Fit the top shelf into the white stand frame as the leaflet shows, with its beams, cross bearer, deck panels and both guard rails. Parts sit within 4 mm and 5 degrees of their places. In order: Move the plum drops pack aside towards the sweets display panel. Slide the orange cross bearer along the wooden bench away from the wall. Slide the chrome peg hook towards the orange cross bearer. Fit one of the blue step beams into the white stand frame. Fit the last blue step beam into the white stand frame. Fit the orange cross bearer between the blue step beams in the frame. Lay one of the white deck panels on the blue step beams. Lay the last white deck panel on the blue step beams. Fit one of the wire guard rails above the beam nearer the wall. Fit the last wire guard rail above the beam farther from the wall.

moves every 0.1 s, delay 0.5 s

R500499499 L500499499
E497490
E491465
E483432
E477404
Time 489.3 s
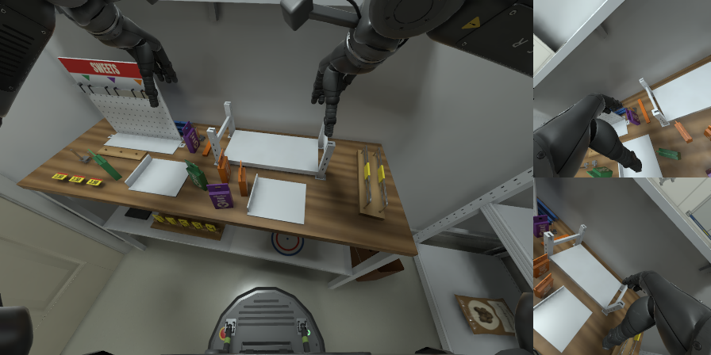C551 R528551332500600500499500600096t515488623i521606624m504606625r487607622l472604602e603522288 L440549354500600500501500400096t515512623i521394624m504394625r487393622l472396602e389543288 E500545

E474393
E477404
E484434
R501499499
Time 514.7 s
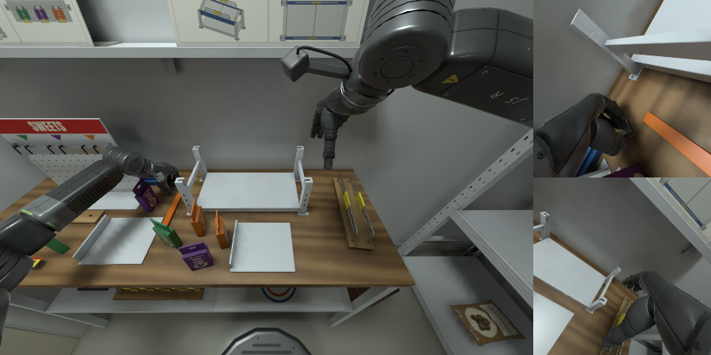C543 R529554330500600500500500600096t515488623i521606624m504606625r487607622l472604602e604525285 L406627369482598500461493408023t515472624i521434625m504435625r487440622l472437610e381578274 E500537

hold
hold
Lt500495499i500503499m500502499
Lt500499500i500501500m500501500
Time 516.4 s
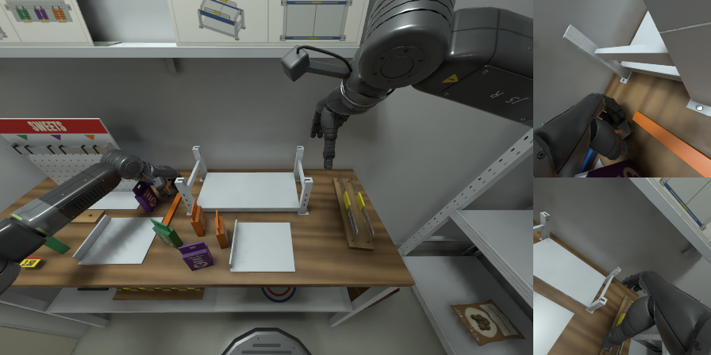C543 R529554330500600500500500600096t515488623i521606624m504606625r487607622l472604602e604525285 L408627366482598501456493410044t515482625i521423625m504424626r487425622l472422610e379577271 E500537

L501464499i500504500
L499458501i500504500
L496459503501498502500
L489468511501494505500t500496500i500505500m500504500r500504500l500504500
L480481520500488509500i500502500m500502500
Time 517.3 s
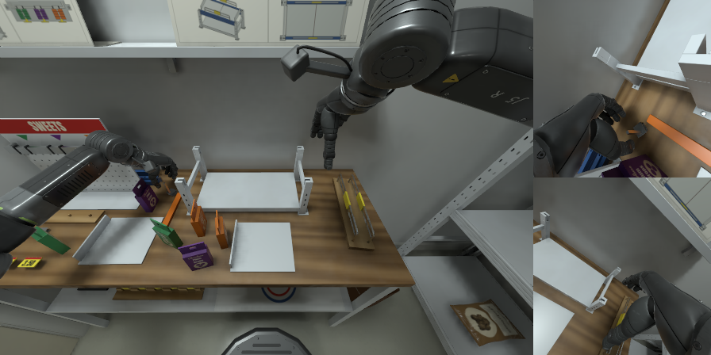C543 R529554330500600500500500600096t515488623i521606624m504606625r487607622l472604602e604525285 L407611366481598501457493410045t515483625i521423626m504423626r487424622l472421609e378572272 E500537

L477516507500494506500
L484514500500497503500i500499500
L492509498
hold
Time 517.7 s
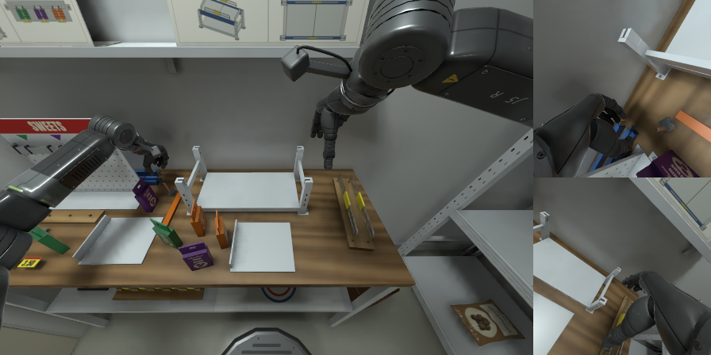C543 R529554330500600500500500600096t515488623i521606624m504606625r487607622l472604602e604525285 L396607376468595496476488404035t515477624i521428625m504427625r487427622l472425609e384569281 E500537

L500500499
hold
hold
L501502499t500498500
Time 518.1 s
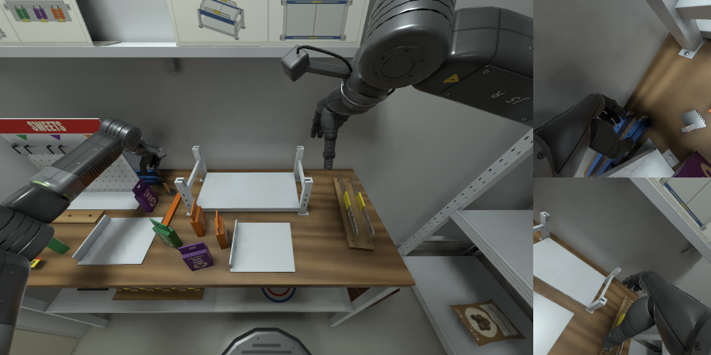C543 R529554330500600500500500600096t515488623i521606624m504606625r487607622l472604602e604525285 L386613380460591491488485402036t515478624i521428626m504428625r487428622l472425609e388570284 E500537

L501507499t500494499i500503500m500501500e500500500
L501515500t500499500i499500500m501500500
L500520500t500501500i500499500l500501500
L501523499i500499500m500501500
L500519499
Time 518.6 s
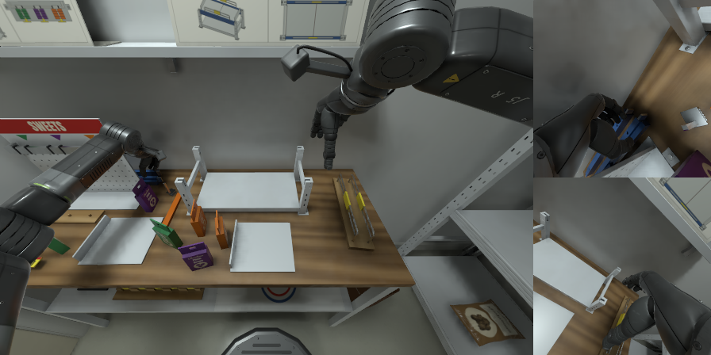C543 R529554330500600500500500600096t515488623i521606624m504606625r487607622l472604602e604525285 L385614380459591491489486402036t515478624i521428625m504428625r487428622l472425609e388571284 E500537

L500513499
L500507499
L501503499m500499500
Lm500498501
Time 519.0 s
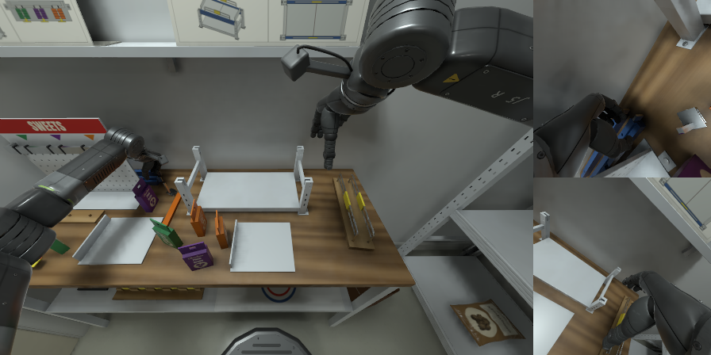C543 R529554330500600500500500600096t515488623i521606624m504606625r487607622l472604602e604525285 L385619380459591491489486402032t515475624i521429625m504428625r487428622l472425609e388572284 E500537

L501501499
Lt500499500i500502500m500502500r500503500l500504500
Lt500497501i500504501m500505500r500506500l500506500
Lm500505500
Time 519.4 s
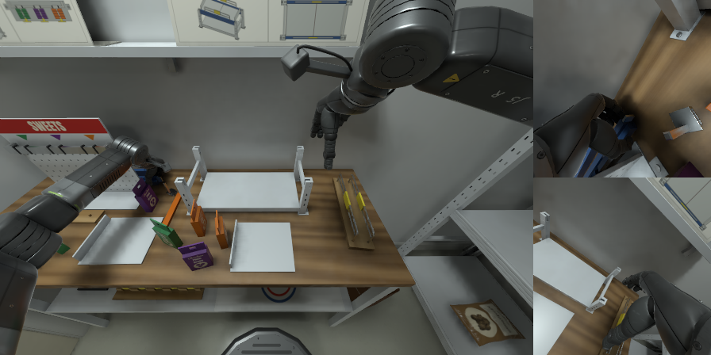C543 R529554330500600500500500600096t515488623i521606624m504606625r487607622l472604602e604525285 L385626380459591492489486402033t515477624i521428625m504430625r487428622l472426609e389575284 E500537

Lt500496500i500505500m500505500r500506500l501505500
Lt500495500i500507500m500505500r500506500l501505500
Lt500494500i500507500m500505500r500506500l500505500
Lt500499500i500502500m500501500l500505500
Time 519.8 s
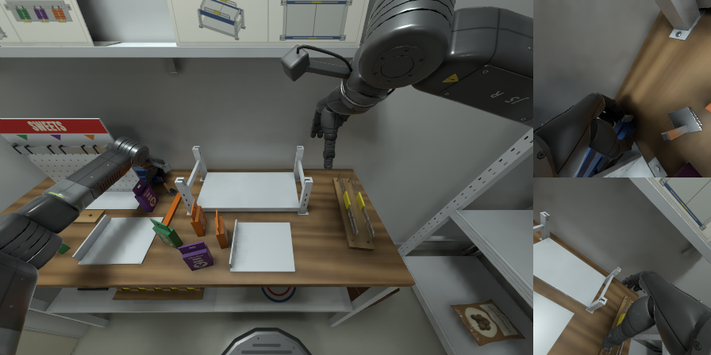C543 R529554330500600500500500600096t515488623i521606624m504606625r487607622l472604602e604525285 L385626380459591492489486402033t515477624i521429625m504429626r487429622l472427609e389575284 E500537

Lt501491498i500505498m500502499
Lt501483495i500508497m500503498r500503499
Lt502478493i500511496m500505498
Lt502480493r501503499
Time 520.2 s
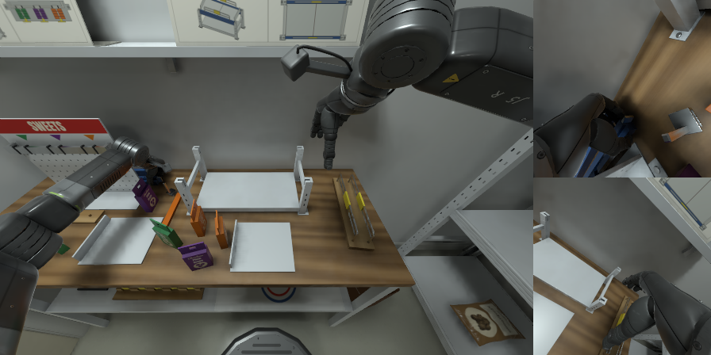C543 R529554330500600500500500600096t515488623i521606624m504606625r487607622l472604602e604525285 L385626380459591492489486402024t515474625i521433626m504435626r487437622l473434609e389575284 E500537

Lt501479493i500513496m501506498r501504499l500501500
hold
Ll500501500
hold
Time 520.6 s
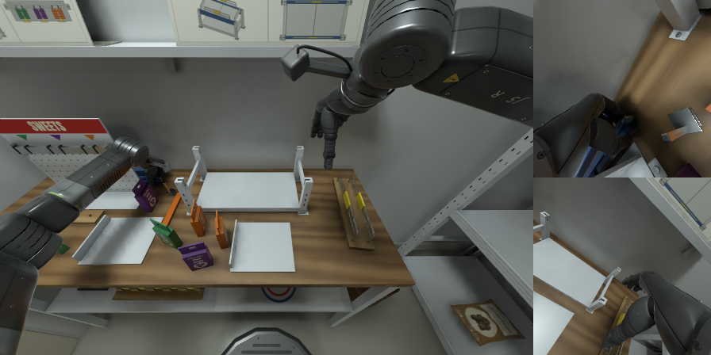C543 R529554330500600500500500600096t515488623i521606624m504606625r487607622l472604602e604525285 L385627380459591492489486402021t515472624i521435625m504437625r487440622l473439609e389575284 E500537

hold
L506499499
L511499499
L520499499
L526498499
L530498500
L529498500
L523498499
L516498499t501484496i500509498m500504499r500503499
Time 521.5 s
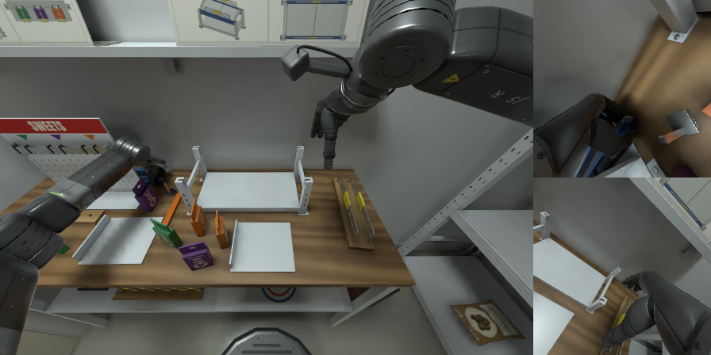C543 R529554330500600500500500600096t515488623i521606624m504606625r487607622l472604602e604525285 L387627380459591492489486402021t515472624i521435625m504437625r487440622l472440609e389575284 E500537

L508498499t500494499i500503500m500501500r500501500
Lt500501500i500499500m500499500r500499500l500499500
L501499499t500501500m500499500r500498500l500498500
Lt500501500i500498500m500498500r500498500l500497500
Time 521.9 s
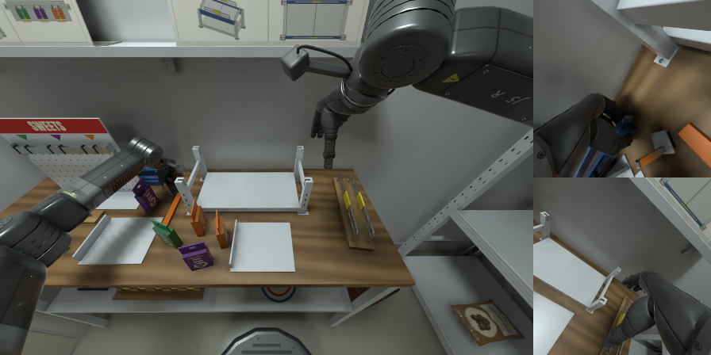C543 R529554330500600500500500600096t515488623i521606624m504606625r487607622l472604602e604525285 L397626380459591491489486402021t516472624i521435625m504437625r488440622l472440609e391576285 E500537

Lt500502500i500497500m500497500r500497500l500497500
Lt500505500i500494500m500493500r500493500l500493500
Lt499506500i500491500m500493500r500491499l500489500
Lt499503500i500491500r500491499l500489500
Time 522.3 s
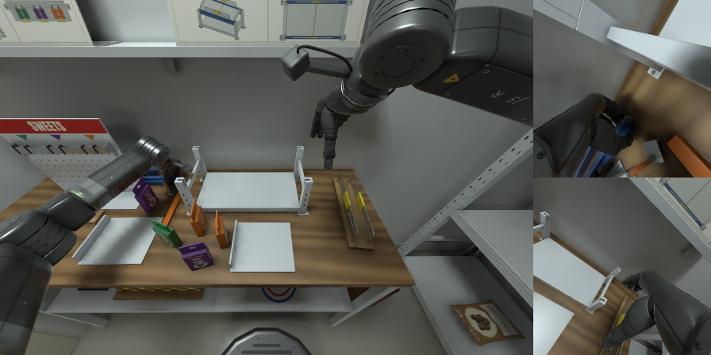C543 R529554330500600500500500600096t515488623i521606624m504606625r487607622l472604602e604525285 L402626380459591491489486402023t516473625i521434626m504436626r487440622l472440609e393577286 E500537

Li500493500
Li500495500r500497500
hold
hold
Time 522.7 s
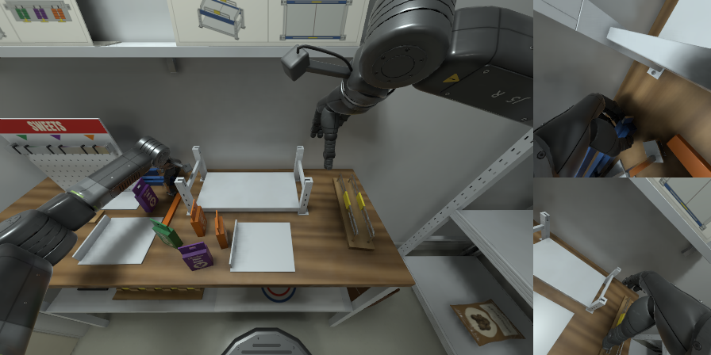C543 R529554330500600500500500600096t515488623i521606624m504606625r487607622l472604602e604525285 L402626380459591491489486402029t516476625i521432625m504432626r487436622l472436609e393577286 E500537

L499499499500500497500
L497499499499500494500
L495499499498499489500i501499501
L493499500498499486500
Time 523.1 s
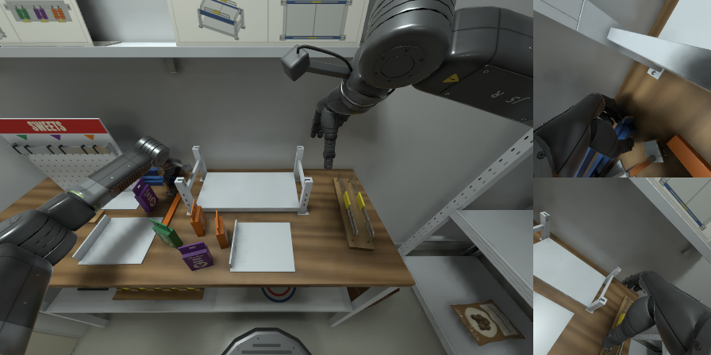C543 R529554330500600500500500600096t515488623i521606624m504606625r487607622l472604602e604525285 L402626380459591492489486402039t515480625i521425625m504428626r487427621l472425609e393577286 E500537

L492499500498499483500
L492500499498499483500i500501500e498497499
L494500499499498487500
L496499499499499492500
Li499501500
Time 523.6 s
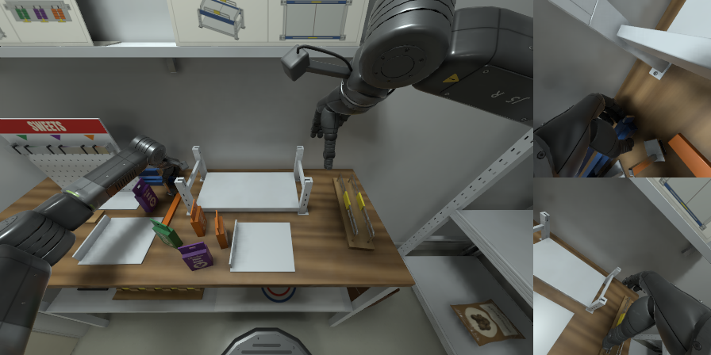C543 R529554330500600500500500600096t515488623i521606624m504606625r487607622l472604602e604525285 L401626380467594490488486402039t515480625i521424625m504428626r487427621l472425609e392577286 E500537

L501499499500500498500
Li500501500
Li500501500
hold
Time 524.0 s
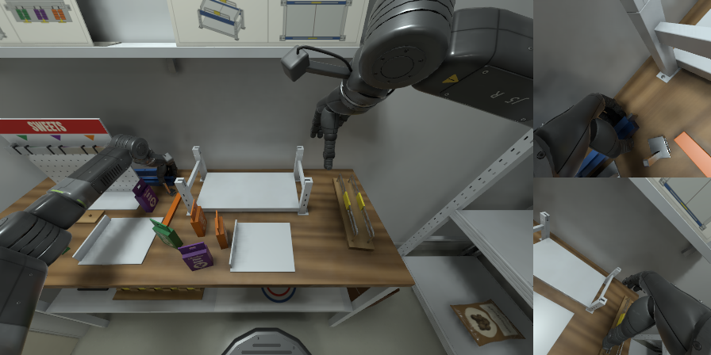C543 R529554330500600500500500600096t515488623i521606624m504606625r487607622l472604602e604525285 L399627380488599488486486402039t515480625i522425626m504428626r487427621l472425609e391576285 E500537

Lt500493500i500506500m500506500r500505500l500505500
hold
Lt500493500i500506500m500506500r500505500l500505500
Li500506500m500506500r500505500l500505500
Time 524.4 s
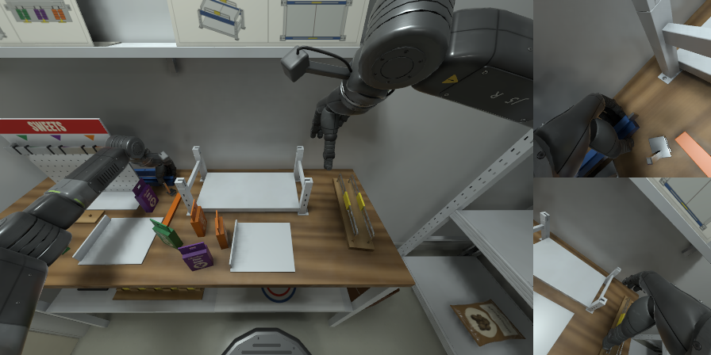C543 R529554330500600500500500600096t515488623i521606624m504606625r487607622l472604602e604525285 L399627380493599487486486402038t515480625i521425626m504428626r487427621l472425609e391576285 E500537

Lt500500499i500506500m500506500r500505500l500505500
Lt500498499i500502499m500501499r500505500l500505500
L500498499t501489497i500504498m500501498r500506500l500506500
Lt502480495i500506498m500502498
Lt502477493i500511497m500505498
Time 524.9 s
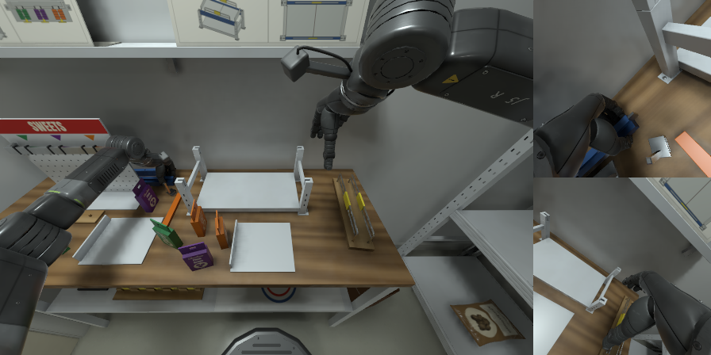C543 R529554330500600500500500600096t515488623i521606624m504606625r487607622l472604602e604525285 L399627380493599487486486402026t515474625i521432626m504433626r487431621l472430609e391576285 E500537

Lt501479494m500506498r501503499
L504498499t501481494i499512497r501504498
L508498499
L516498499
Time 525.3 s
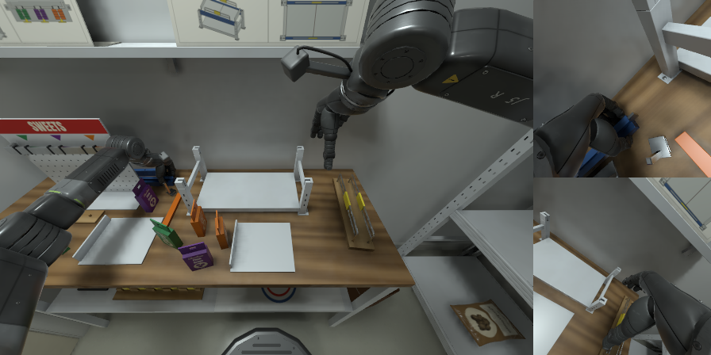C543 R529554330500600500500500600096t515488623i521606624m504606625r487607622l472604602e604525285 L399627380493599487486486402024t515473624i521434625m504436625r487438621l472436609e391576285 E500537

L523498499
L529498498
L530499498
L530499498
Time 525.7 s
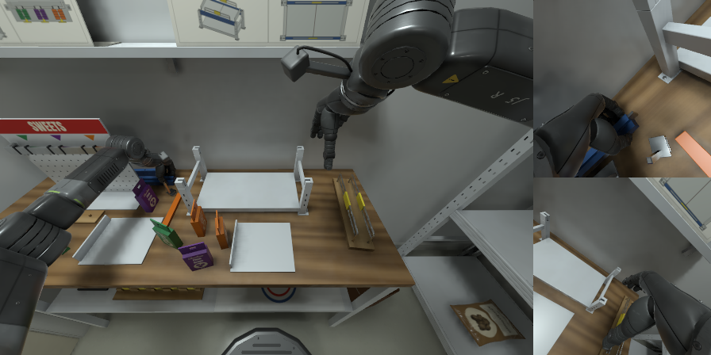C543 R529554330500600500500500600096t515488623i521606624m504606625r487607622l472604602e604525285 L399627380493599487486486402021t516471624i521433625m504436625r488439622l472439609e391576285 E500537

L530498499
L527498499r500502499
L520498499
L512498499
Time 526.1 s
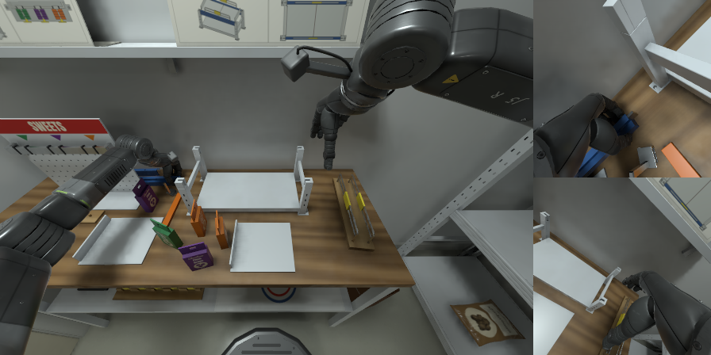C543 R529554330500600500500500600096t515488623i521606624m504606625r487607622l472604602e604525285 L407627380493599487486486402021t516471624i521434626m504436625r488439621l472439609e392577286 E500537

hold
hold
hold
hold
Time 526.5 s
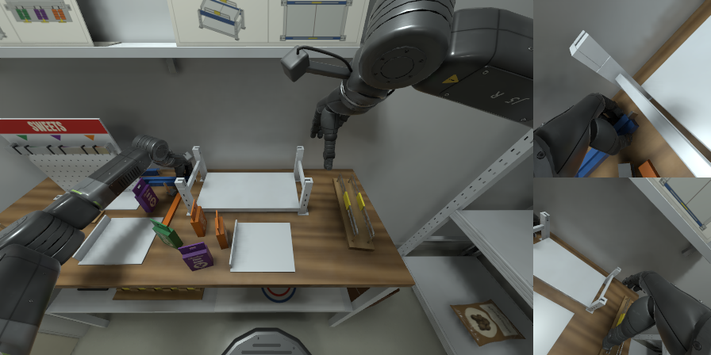C543 R529554330500600500500500600096t515488623i521606624m504606625r487607622l472604602e604525285 L419627380493599487486486402021t516471624i521433626m504436625r488439621l472439609e395579287 E500537

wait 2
L499498499
Lt500481494
L500498499
hold
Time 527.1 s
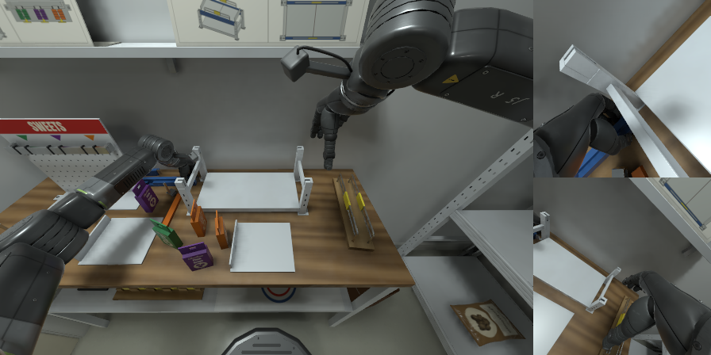C543 R529554330500600500500500600096t515488623i521606624m504606625r487607622l472604602e604525285 L422627380493599487486486402021t516471624i521433626m504436625r488439621l472439609e396579288 E500537

hold
Lt500490497i500506498m500503499r500501500
Lt501500500i500501500m500501500r500501500
Lt500501500i500499500m500499500r500499500l500499500
Lt500501500i500498500m500498500r500498500l500498500
Lt500501500i500498500m500497500r500497500l500497500
Lt500502500i500497500m500497500r500496500l500496500
Lt499507500i500495500m500494500r500490500l500490500
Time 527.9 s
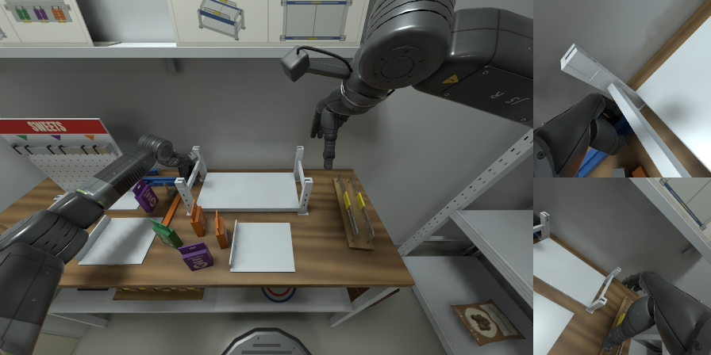C543 R529554330500600500500500600096t515488623i521606624m504606625r487607622l472604602e604525285 L421627380493599487486486402022t516471624i521433626m504436625r487439621l472439609e396579288 E500537

Lt499505500i500496500l500489500
Li500498500m500496500
hold
hold
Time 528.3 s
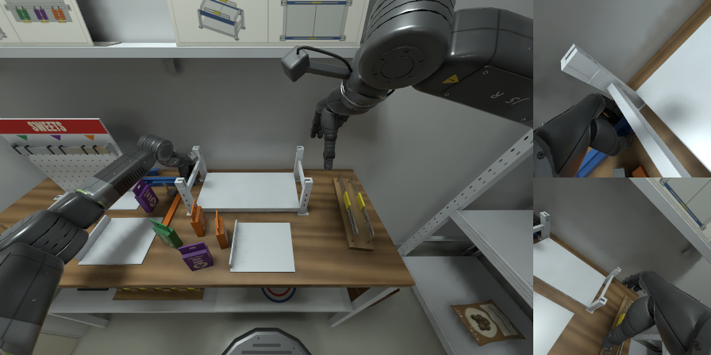C543 R529554330500600500500500600096t515488623i521606624m504606625r487607622l472604602e604525285 L421627380493599487486486402026t516474625i521431626m504434625r487437621l472437609e396579288 E500537

hold
L500495499
L500489499
L496480499500500502500
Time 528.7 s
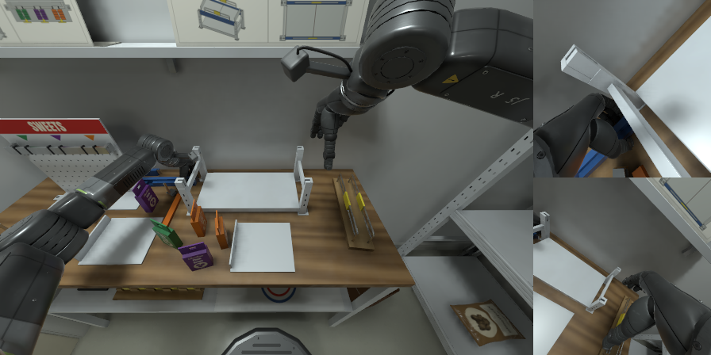C543 R529554330500600500500500600096t515488623i521606624m504606625r487607622l472604602e604525285 L421627380493599487486486402037t515479625i521427626m504428625r487427621l472426609e396579288 E500537

L489471499501501504500
L477467499503501508500i500501500m500501500
L463471498505500513500e485483493
L451479497506500517500e482485489
L444490496506500517500
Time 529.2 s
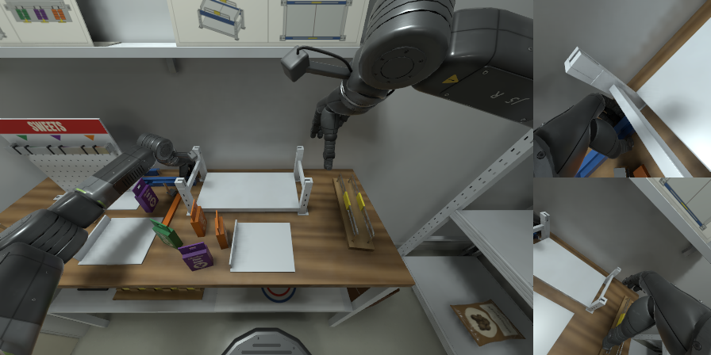C543 R529554330500600500500500600096t515488623i521606624m504606625r487607622l472604602e604525285 L421625380493599487486486402037t515479625i521427626m504427625r487427621l472425609e395578288 E500537

L448500496505500514500
L458509496504500511500
L473510498502500508500
L488505499501500504500
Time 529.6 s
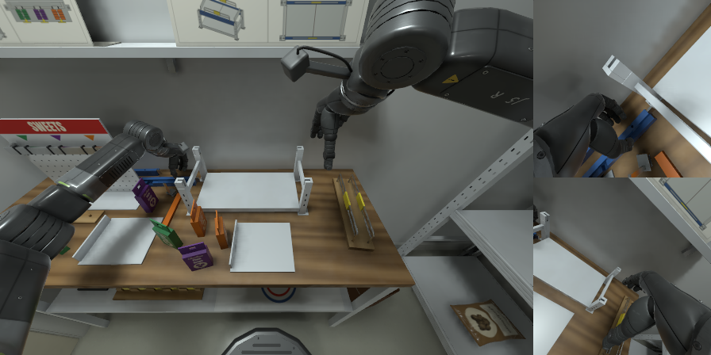C543 R529554330500600500500500600096t515488623i521606624m504606625r487607622l472604602e604525285 L412614380482598491487489402037t515479625i521427626m504428625r487427621l472425609e391573287 E500537

hold
hold
hold
hold
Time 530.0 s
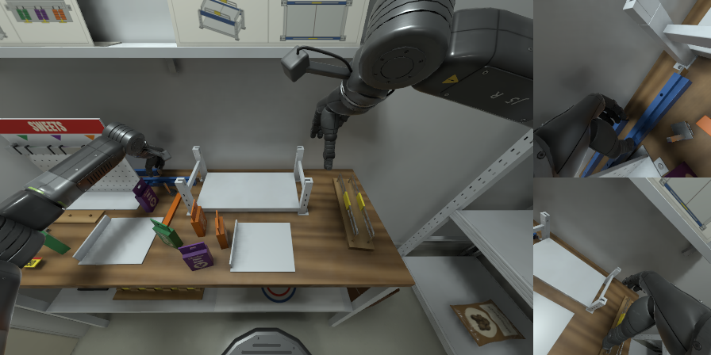C543 R529554330500600500500500600096t515488623i521606624m504606625r487607622l472604602e604525285 L391613379463593498489493401037t515479625i521428626m504428625r487427621l472425609e385571281 E500537

hold
L501499499
L502499499
hold
hold
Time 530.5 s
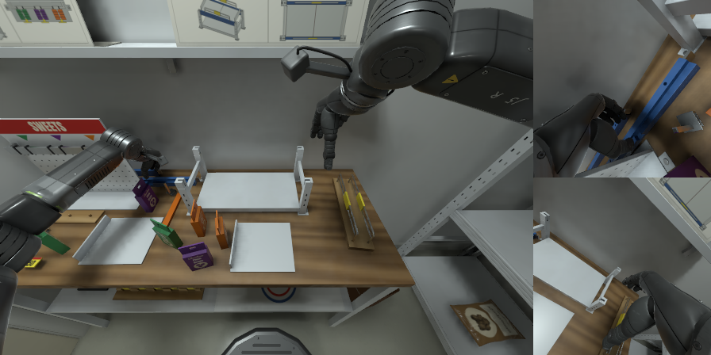C543 R529554330500600500500500600096t515488623i521606624m504606625r487607622l472604602e604525285 L387615379459591499489494401037t515479625i521428626m504428625r487427621l472425609e384572280 E500537

hold
L501506498
L501514498
L501523498
L501526499t500499500r500501500l501501500
L501523498
